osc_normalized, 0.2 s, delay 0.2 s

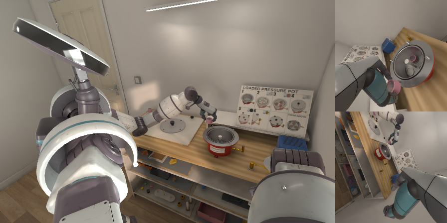R 545 -452 1138, 37 -28 -89, 58 81 -1, 34, tips 21 21 153, 21 96 155, 9 54 93. L 793 186 1005, 28 22 -93, -59 81 1, 24, tips 21 -26 153, 23 -87 155, 9 -54 82. Base. Camera 76 -598 1640, 39 79 -46, 87 -49 -10

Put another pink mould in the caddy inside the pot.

[0.000, 0.000, 0.000, 0.000, 0.000, 0.000, 0.42, 0.000, 0.000, 0.000, 0.000, 0.000, 0.000, 0.000, 0.000, 0.000, 0.065, -0.194, -0.054, -0.011, -0.001, -0.035, 0.85, 0.000, 0.000, 0.000, 0.000, 0.000, 0.000, 0.000, 0.000, 0.000, 0.000, 0.000, 0.000]
